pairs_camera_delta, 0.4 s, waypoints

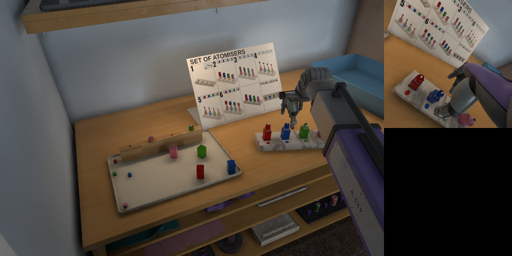R 350 -36 983, 7 83 56, -5 -56 83, 53, tips 15 3 124, 19 94 122, 5 49 107, -9 32 78, -18 33 70. Base. Camera 1466, -5 -82 -57

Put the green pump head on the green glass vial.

grip=+12 thumb thumb_x=+1 thumb_y=-13 thumb_z=-2 index index_x=-3 index_y=+10 index_z=-3 middle middle_x=+1 middle_y=-13 middle_z=-21 ring ring_x=+0 ring_y=-1 ring_z=-1 little little_x=+0 little_y=+0 little_z=+1 | base forward=+0 left=+0 turn_left=+0.0
